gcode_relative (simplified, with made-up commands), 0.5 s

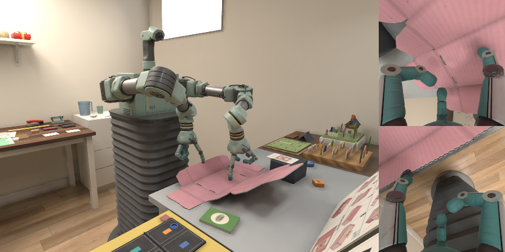R 320 -3 839, 10 -5 -99, -83 -56 -5, 57, tips 0 -73 150, 16 9 109, -17 9 108. L 525 126 837, 2 26 -96, 3 -96 -26, 64, tips 0 83 146, 17 -9 108, -16 -9 108. Base. Camera 1034 -678 1236, -70 67 -22, 69 72 1

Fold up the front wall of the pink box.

T1 G91 G1 X26.2 Y-7.5 Z13.3 A-1.9 B2.7 C7.1 S63.4
T2 G91 G1 X0.0 Y0.0 Z0.0 A0.0 B0.0 C0.0 S63.4
